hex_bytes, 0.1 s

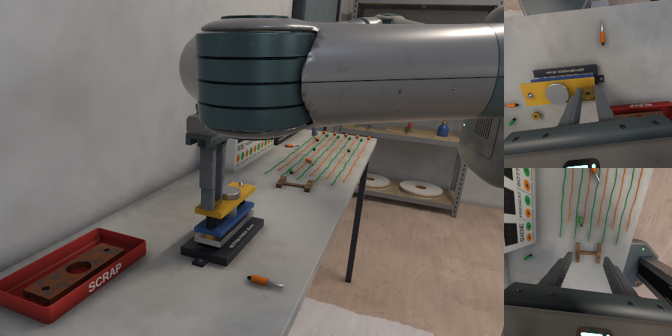R 158 227 1153, 0 100 0, 93 0 -37, 72. L -60 281 693, 0 100 0, -32 0 -95, 27. Base. Camera 1194, 2 29 96, 100 -6 0

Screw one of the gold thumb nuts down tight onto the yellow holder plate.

80080080080080080070880A8037FF802802AAFFE0800800800
